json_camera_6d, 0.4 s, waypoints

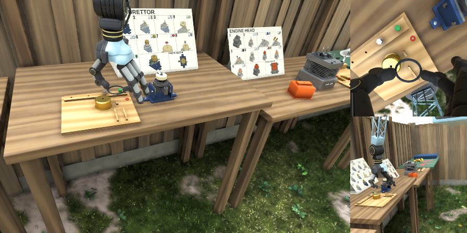R -204 -96 820, -9 81 58, 96 23 -16, 50, tips 0 -38 160, 30 101 174, 0 35 161, -30 101 174. Camera 503, 9 -81 -58
{"arm": {"position": [-0.204, -0.096, 0.820], "rotation": [0.266, -0.540, 0.799, 0.960, 0.228, -0.165], "gripper": 0.050, "thumb": [0.000, -0.038, 0.160], "index": [0.030, 0.101, 0.174], "middle": [0.000, 0.035, 0.161], "ring": [-0.030, 0.101, 0.174]}}

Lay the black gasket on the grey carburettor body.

{"arm": {"position": [-0.086, -0.170, 0.875], "rotation": [-0.201, -0.585, 0.786, 0.975, -0.045, 0.215], "gripper": 0.035, "thumb": [0.000, -0.034, 0.159], "index": [0.030, 0.100, 0.174], "middle": [0.000, 0.029, 0.159], "ring": [-0.030, 0.101, 0.173]}}
